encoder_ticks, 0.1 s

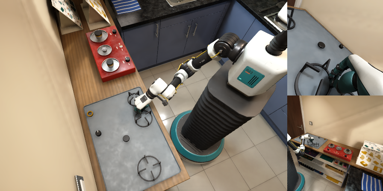R joints 0 26 115 7 -72 27, 463 -366 973, 14 -5 -99, 95 -28 15, 0, tips 14 39 124, 24 52 126, 7 54 125, -10 40 59, -21 39 54. Torso joints 442. Base. Camera 769 -45 1975, -35 -34 -87, -69 73 0
2053,2342,3361,2132,1226,2352,0,14,39,124,24,52,126,7,54,125,-10,40,59,-21,39,54,442,0,0,2048

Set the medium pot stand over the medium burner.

2061,2364,3387,2150,1196,2369,0,25,92,84,15,22,108,3,28,108,-10,41,58,-21,40,52,442,0,0,2048
